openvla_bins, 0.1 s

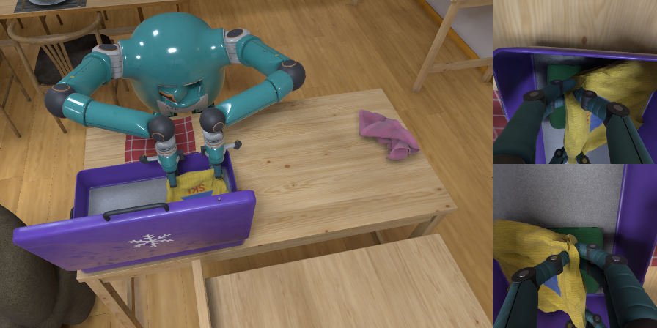R -234 53 1223, -1 64 77, -21 -75 63, 2, tips 0 -14 144, 12 6 147, -12 6 146. L -96 30 1243, -1 65 76, 22 74 -63, 0, tips 0 5 144, 12 -6 148, -12 -15 143. Base. Camera 1097, 1 -61 -79

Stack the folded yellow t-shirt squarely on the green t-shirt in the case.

127 127 134 132 127 128 0 128 128 128 128 128 128 128 128 128 127 127 133 131 126 129 0 128 128 128 128 128 128 128 128 128 128 128 128
